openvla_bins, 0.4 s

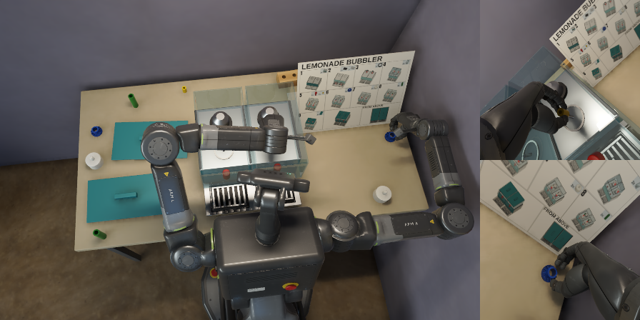R 602 -106 1432, 0 43 90, -13 -90 43, 29, tips 15 25 125, 24 69 125, 7 69 126, -10 40 66, -22 39 59. L 116 -75 1226, 1 39 92, -5 92 -39, 10, tips 16 -33 124, 24 -58 125, 6 -59 125, -10 -41 59, -21 -41 54. Base. Camera 1343, 1 -36 -93

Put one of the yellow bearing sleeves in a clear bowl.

127 128 128 128 128 128 77 128 128 128 128 128 128 128 128 128 128 128 128 128 128 128 127 128 128 128 128 128 0 128 128 128 128 128 128 128 128 128 128 128 128 128 128 128 128 128 128
